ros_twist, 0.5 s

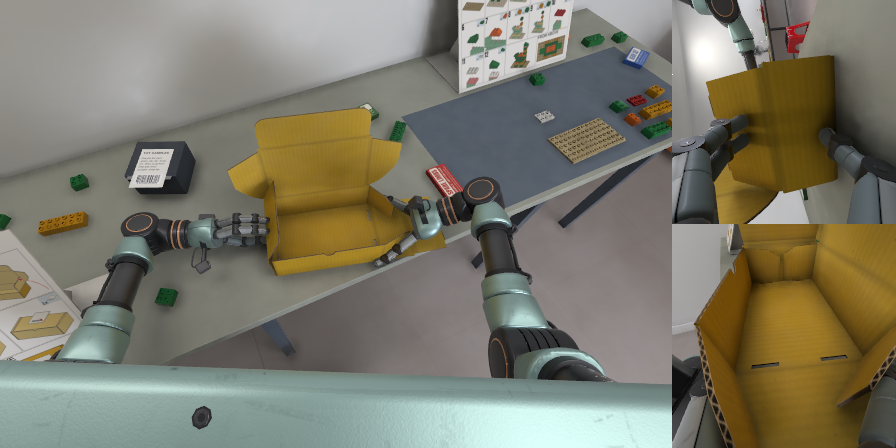R 479 -78 16, -9 86 -50, 99 12 1, 126, tips 0 -67 149, 12 98 133, -12 101 129. L 447 167 65, 11 -99 -11, 16 13 -98, 78, tips 0 48 145, 12 -47 147, -12 -47 147. Base. Head 2 60. Camera 119 3 683, 50 2 -87, 3 -100 0

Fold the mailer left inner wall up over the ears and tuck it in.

right_twist: {linear: {x: -0.001, y: -0.001, z: 0.002}, angular: {x: 0.00, y: 0.00, z: -0.01}}
right_gripper: {position: 0.126}
right_thumb: {thumb_x: 0.000, thumb_y: 0.000, thumb_z: 0.000}
right_index: {index_x: 0.000, index_y: 0.000, index_z: 0.000}
right_middle: {middle_x: 0.000, middle_y: 0.000, middle_z: 0.000}
left_twist: {linear: {x: 0.020, y: 0.003, z: 0.003}, angular: {x: 0.29, y: 0.05, z: 0.17}}
left_gripper: {position: 0.068}
left_thumb: {thumb_x: 0.000, thumb_y: -0.014, thumb_z: -0.009}
left_index: {index_x: 0.000, index_y: 0.015, index_z: -0.014}
left_middle: {middle_x: 0.000, middle_y: 0.016, middle_z: -0.015}
cmd_vel: {linear: {x: 0.000, y: 0.000}, angular: {z: 0.000}}
head: {pan: 0.00, tilt: 0.00}
